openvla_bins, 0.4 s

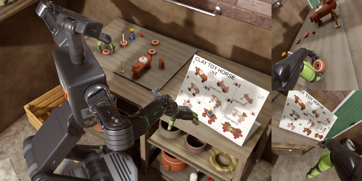R 203 149 1504, 3 72 70, 91 -31 28, 96, tips 15 -12 123, 21 106 124, 4 106 125, -13 107 122, -28 104 102. L -191 -253 2174, 3 72 70, -100 -5 9, 49, tips 15 -15 124, 24 -79 125, 6 -79 125, -10 -40 60, -21 -40 55. Base. Camera 1359, -3 -72 -70

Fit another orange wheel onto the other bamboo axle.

128 128 128 128 128 128 255 128 128 128 128 128 128 128 128 128 128 128 128 128 128 128 129 121 116 128 129 129 90 128 128 128 128 128 128 128 127 128 128 127 126 128 128 127 128 128 128
